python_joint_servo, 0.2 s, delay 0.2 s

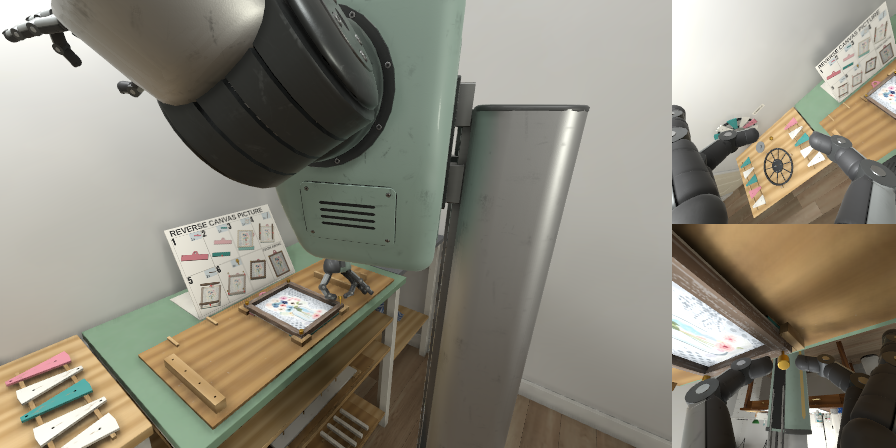R joints 62 78 -122 92 -41 19 -120, 218 -441 47, -25 41 -88, -77 -63 -7, 23, tips 0 -21 129, 23 102 129, 0 19 131, -23 102 129. L joints 146 33 -99 128 -62 2 -146, 498 12 666, 68 -34 -65, -73 -45 -52, 53, tips 0 36 132, 23 -103 129, 0 -34 134, -23 -102 129. Torso joints 917. Base. Camera -32 434 611, 28 -91 -32, -95 -30 2
right.servo_j([1.085, 1.364, -2.124, 1.610, -0.718, 0.336, -2.093])
right.gripper.move(0.023)
right.move_thumb(0.000, -0.021, 0.129)
right.move_index(0.023, 0.102, 0.129)
right.move_middle(0.000, 0.019, 0.131)
right.move_ring(-0.023, 0.102, 0.129)
left.servo_j([2.545, 0.584, -1.731, 2.238, -1.080, 0.033, -2.546])
left.gripper.move(0.053)
left.move_thumb(0.000, 0.036, 0.132)
left.move_index(0.023, -0.103, 0.129)
left.move_middle(0.000, -0.034, 0.134)
left.move_ring(-0.023, -0.102, 0.129)
torso.move(0.917)
base.move(0.000, 0.000, 0.000)

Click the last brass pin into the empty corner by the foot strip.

right.servo_j([1.080, 1.362, -2.125, 1.611, -0.712, 0.333, -2.091])
right.gripper.move(0.010)
right.move_thumb(0.000, -0.015, 0.129)
right.move_index(0.023, 0.103, 0.129)
right.move_middle(0.000, 0.012, 0.131)
right.move_ring(-0.023, 0.103, 0.129)
left.move_index(0.023, -0.102, 0.130)
left.move_middle(0.000, -0.035, 0.134)
